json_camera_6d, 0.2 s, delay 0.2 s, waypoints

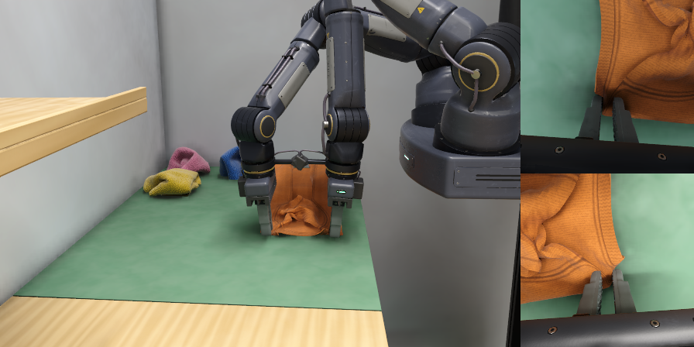R 13 113 1154, 12 93 34, -15 35 -92, 12. L 155 114 1136, -6 93 36, 11 -35 93, 13. Base. Camera 1192, -2 -97 -25
{"right": {"position": [0.013, 0.113, 1.154], "rotation": [0.981, -0.060, -0.183, -0.151, 0.353, -0.923], "gripper": 0.012}, "left": {"position": [0.155, 0.114, 1.136], "rotation": [-0.992, -0.094, 0.085, 0.113, -0.353, 0.929], "gripper": 0.013}, "base": [0.000, 0.000, 0.000]}

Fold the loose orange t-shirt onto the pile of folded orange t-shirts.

{"right": {"position": [0.014, 0.116, 1.156], "rotation": [0.981, -0.064, -0.184, -0.151, 0.349, -0.925], "gripper": 0.009}, "left": {"position": [0.155, 0.115, 1.138], "rotation": [-0.992, -0.089, 0.088, 0.114, -0.353, 0.929], "gripper": 0.009}, "base": [0.000, 0.000, 0.000]}
